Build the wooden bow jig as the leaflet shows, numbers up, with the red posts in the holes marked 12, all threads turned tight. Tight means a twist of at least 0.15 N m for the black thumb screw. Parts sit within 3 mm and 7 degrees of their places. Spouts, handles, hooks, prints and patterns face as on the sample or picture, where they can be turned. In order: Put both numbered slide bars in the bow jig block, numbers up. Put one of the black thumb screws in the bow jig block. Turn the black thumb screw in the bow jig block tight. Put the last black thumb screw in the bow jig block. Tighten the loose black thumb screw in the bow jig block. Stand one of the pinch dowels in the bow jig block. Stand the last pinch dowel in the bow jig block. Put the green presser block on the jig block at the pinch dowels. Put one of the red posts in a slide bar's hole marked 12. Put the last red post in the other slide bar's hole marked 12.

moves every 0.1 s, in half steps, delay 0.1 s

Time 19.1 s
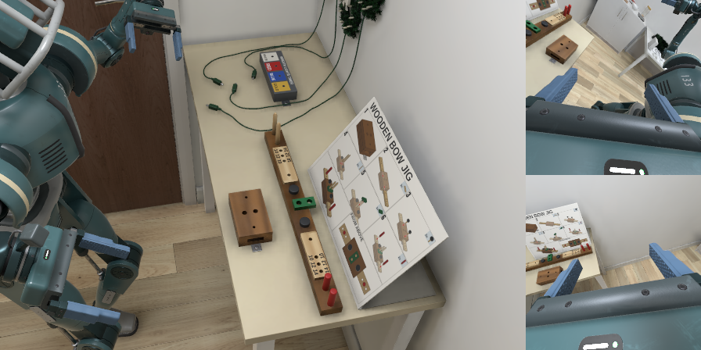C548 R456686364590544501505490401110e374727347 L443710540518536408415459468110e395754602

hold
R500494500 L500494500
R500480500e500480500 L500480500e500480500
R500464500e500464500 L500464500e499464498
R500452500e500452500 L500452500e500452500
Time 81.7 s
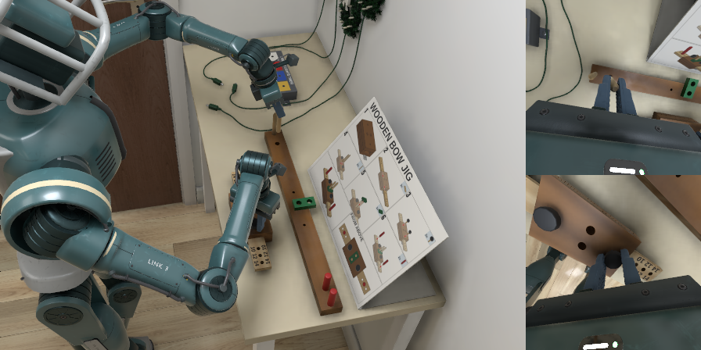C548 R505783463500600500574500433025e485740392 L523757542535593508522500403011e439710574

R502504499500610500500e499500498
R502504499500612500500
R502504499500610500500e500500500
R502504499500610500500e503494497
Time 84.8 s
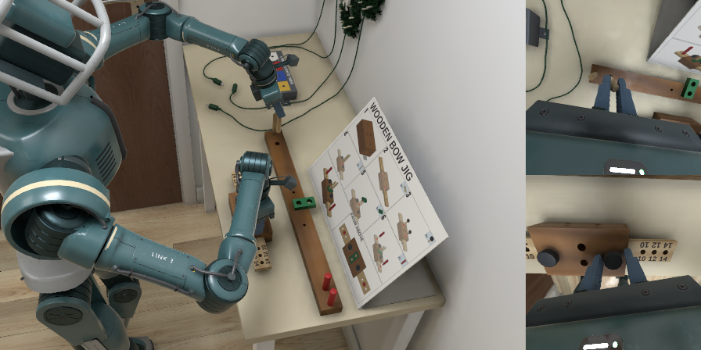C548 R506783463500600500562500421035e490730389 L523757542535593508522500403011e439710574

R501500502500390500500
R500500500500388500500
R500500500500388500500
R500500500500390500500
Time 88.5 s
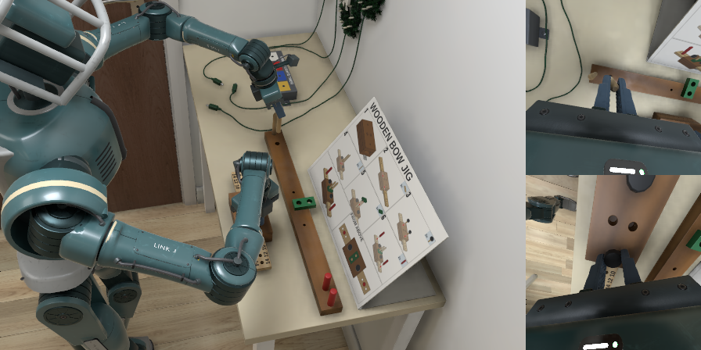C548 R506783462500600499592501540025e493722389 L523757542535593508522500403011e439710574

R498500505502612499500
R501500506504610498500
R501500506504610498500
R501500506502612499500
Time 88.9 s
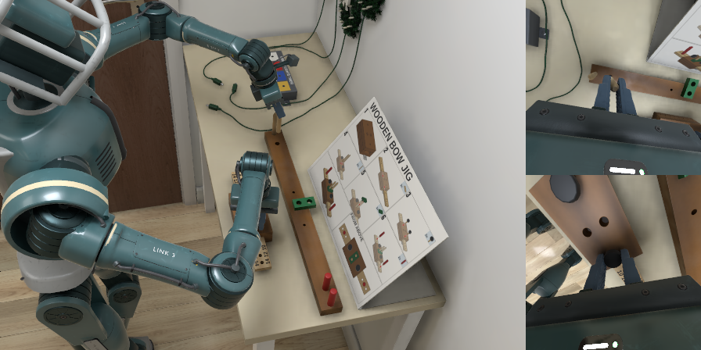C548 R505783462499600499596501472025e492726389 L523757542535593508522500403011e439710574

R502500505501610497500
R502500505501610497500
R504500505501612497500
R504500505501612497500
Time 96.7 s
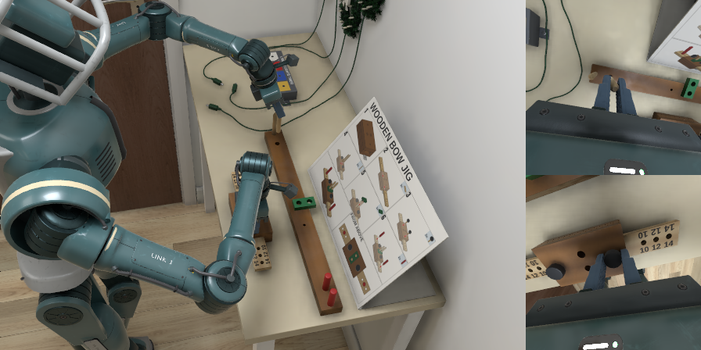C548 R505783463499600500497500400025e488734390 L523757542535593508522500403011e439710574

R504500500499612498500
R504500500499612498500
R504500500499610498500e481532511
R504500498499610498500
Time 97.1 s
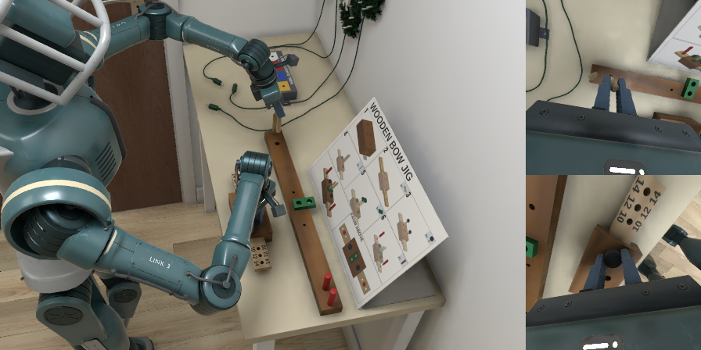C548 R505783463500600500426500433025e485740392 L523757542535593508522500403011e439710574

R504500498500604500510
R501500497500566500509
hold
R500500500499504498500
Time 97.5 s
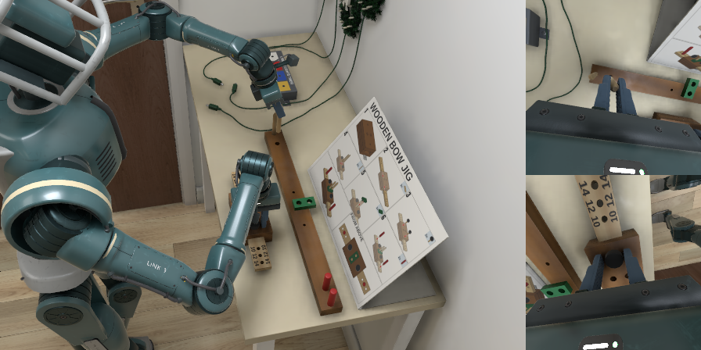C548 R505783463500600500401500486034e482744393 L523757542535593508522500403011e439710574

hold
hold
hold
R500500500500454500500
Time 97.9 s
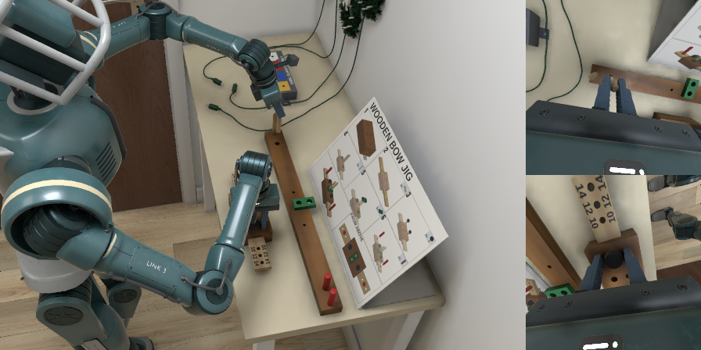C548 R505783463500600500401500487034e482744393 L523757542535593508522500403011e439710574

R500500500500410500500
R500500500500392500500
R500500500500390500500
R500500500500388500500
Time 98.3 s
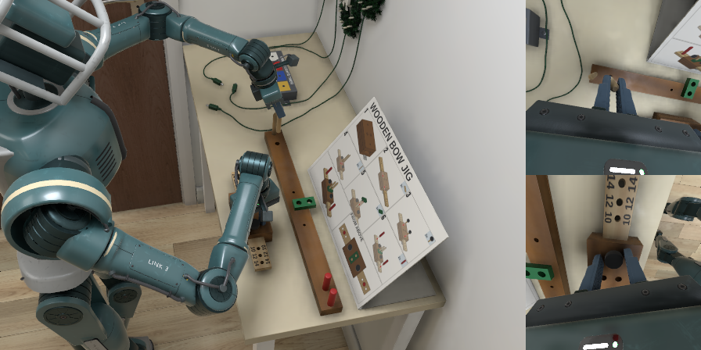C548 R506783463500600500434500425034e486738391 L523757542535593508522500403011e439710574

R500500500498388501500
R498500501498390501500
R501500502500392500500
R500500500500390500500
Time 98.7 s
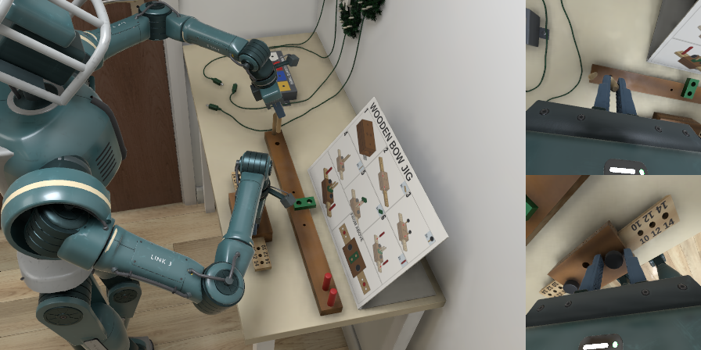C548 R505783463500600500500500400034e489732390 L523757542535593508522500403011e439710574

R500500500500390500500
R498500501500388500500
R500500500500388500500
R500500500500390500500
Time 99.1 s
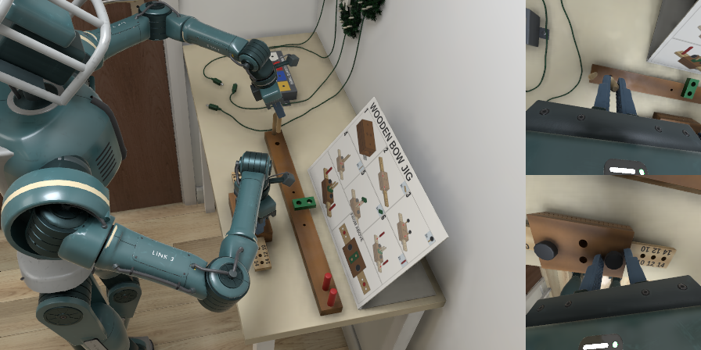C548 R505783463500600500573500431034e491727389 L523757542535593508522500403011e439710574

R500498500500392500500
R500500500500390500500
R500500500498390501500
R500500500500390500500
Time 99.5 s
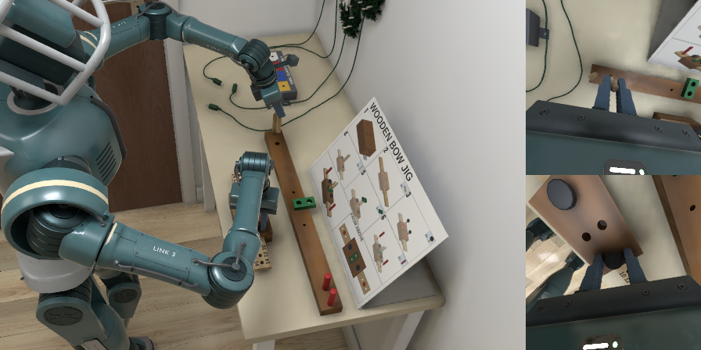C548 R505783463500600500600500505034e493723389 L523757542535593508522500403011e439710574

R500500500500390500500
R500500500500390500500
R501500502500390500500
R501500502500390500500
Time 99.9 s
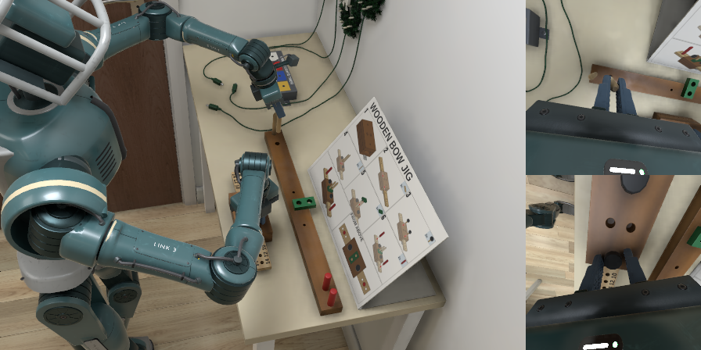C548 R505783463500600500565500576034e494719389 L523757542535593508522500403011e439710574

R500500500498390501500
R498500501498390501500
R498498501500390500500
R500498500500390500500
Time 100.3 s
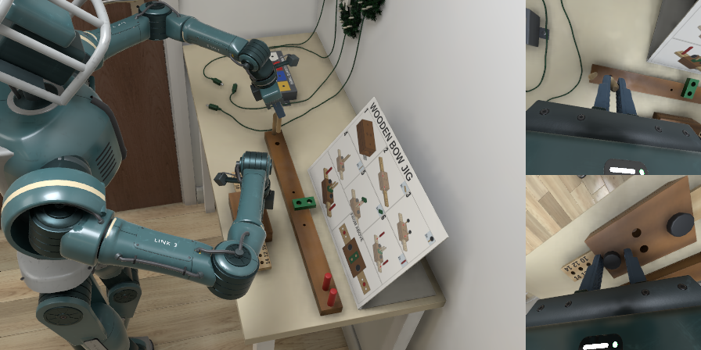C548 R505783463500600500480500598034e495716390 L523757542535593508522500403011e439710574

R500500500500390500500
R500502500500390500500
R500500500500398500500
R500500500500434500500
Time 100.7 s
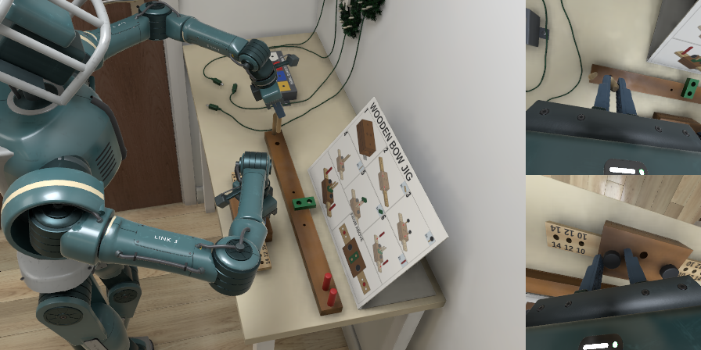C548 R505783463500600500422500562034e496713390 L523757542535593508522500403011e439710574

hold
hold
R500500500500500500465
hold
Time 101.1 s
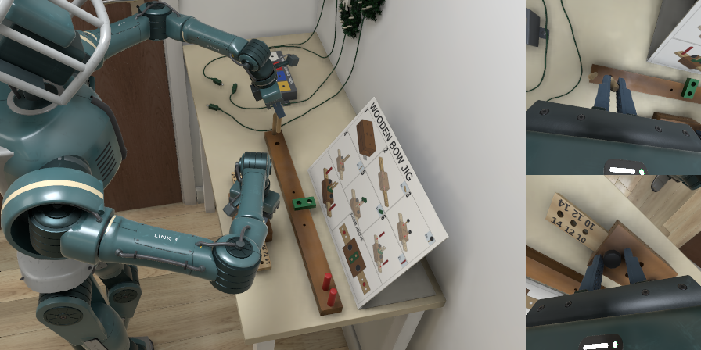C548 R505783463500600500411500546034e496713390 L523757542535593508522500403011e439710574

hold
hold
hold
hold
R498500501500546500500
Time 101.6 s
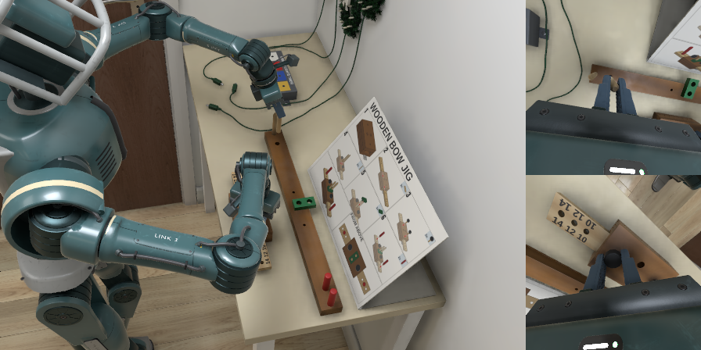C548 R506783463500600500411500545025e496713390 L524757542535593508522500403011e439710574

R498500501500590500500
R496500502500608500500
R496500502500612500500
R496500502500612500500
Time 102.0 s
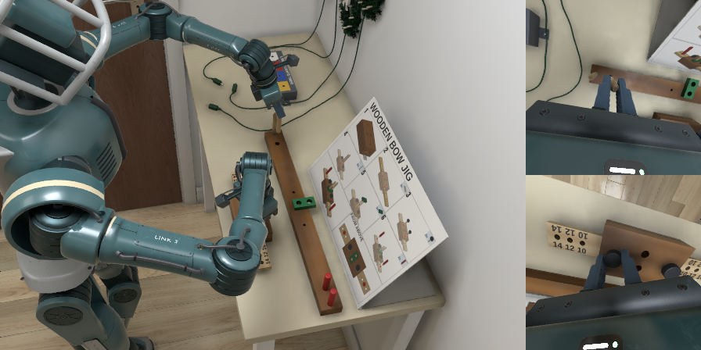C548 R506783463500600500453500588025e495715390 L524757542535593508522500403011e439710574

R496500502502612499500
R495500502502612499500e493526499
R495500504503612501500
R495500504503610501500
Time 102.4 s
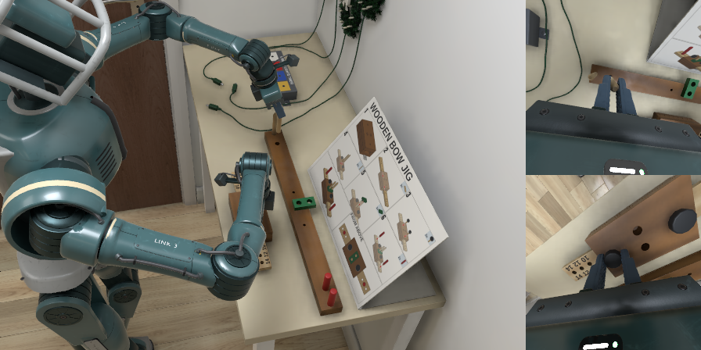C548 R506783462501600499541500591025e494719389 L524757542535593508522500403011e439710574

R495500504503612501500
R496500506503612501500
R496500506503612501500
R498500505504614498500
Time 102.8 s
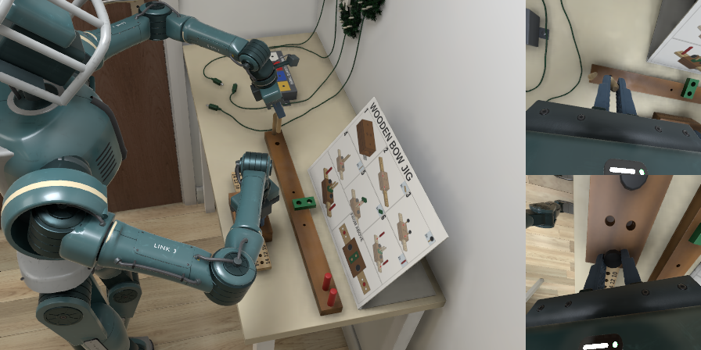C548 R506783462500600499591501542025e493723389 L523757542535593508522500403011e439710574

R499500507504610498500
R499500507504610498500
R501500506504612498500
R501500506502612499500
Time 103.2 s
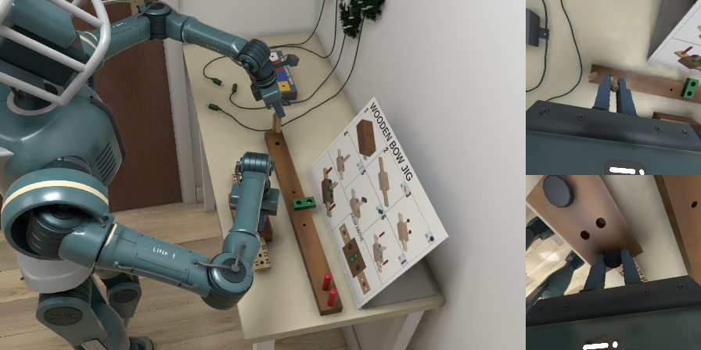C548 R505783462499600499593500464025e491727389 L523757542535593508522500403011e439710574

R501500506501612497500
R502500505501614497500
R502500505501612497500
R504500505501612497500
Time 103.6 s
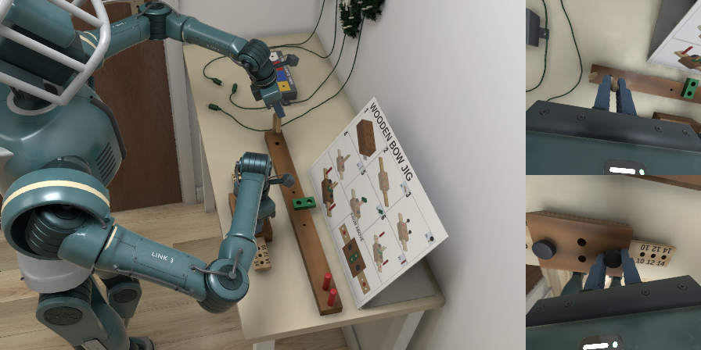C548 R505783463499600500538500407025e489732390 L523757542535593508522500403011e439710574

R503500503502612499500
R503500503500612500500
R503500501500612500500
R503500501499612498500
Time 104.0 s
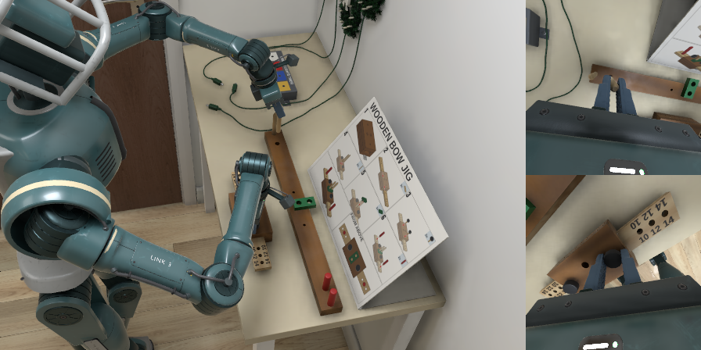C548 R505783463499600500459500409025e486737391 L523757542535593508522500403011e439710574

R503500501499612498500
R502500499500610500500
R502500499500602500510
R501500497500566500500
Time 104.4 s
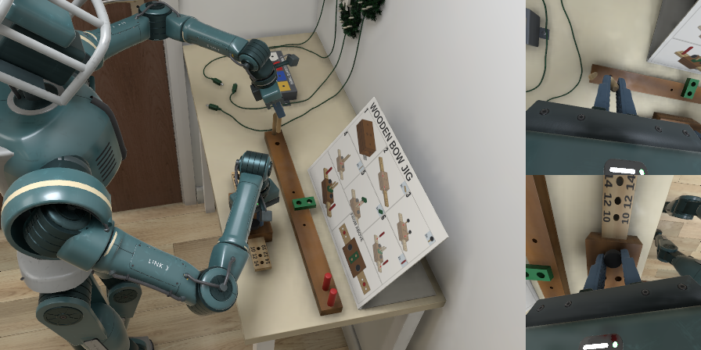C548 R505783463500600500406500466025e483742393 L523757542535593508522500403011e439710574

R501500497500526500500
hold
hold
hold
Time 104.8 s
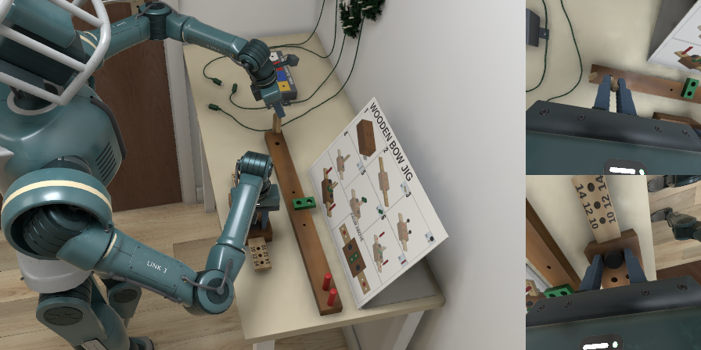C548 R505783463500600500401500486035e483743393 L523757542535593508522500403011e439710574

hold
R500500500500454500500
R501500502500410500500
R501498502500390500500
R500498500500390500500
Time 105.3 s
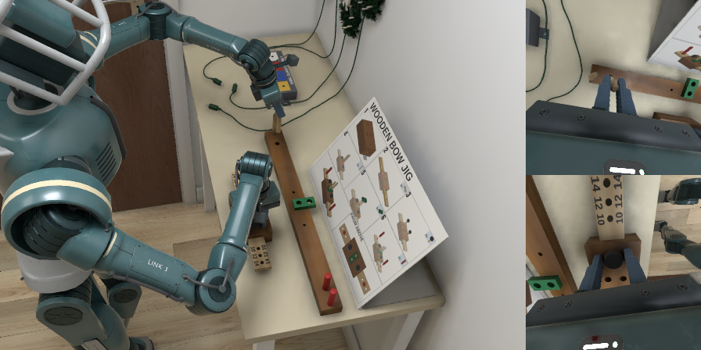C548 R505784463500600500415500447035e485739392 L523757542535593508522500403011e439710574

R500500500502390499500
R500500500500390500500
R500500500500388500500
R500500500500390500500
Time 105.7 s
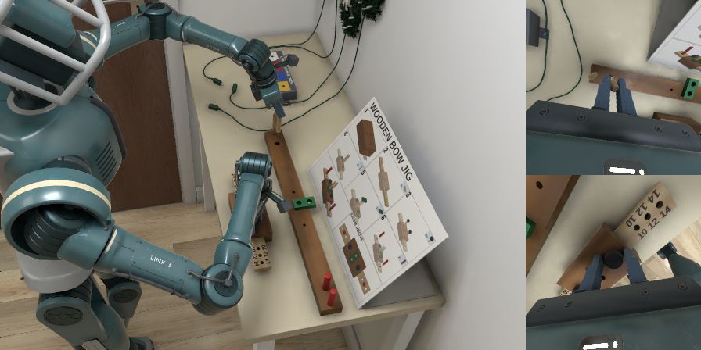C548 R505783463500600500480500402035e488733390 L523757542535593508522500403011e439710574

R500500500500390500500
R500498500500390500500
R500500500500392500500
R500500500500390500500
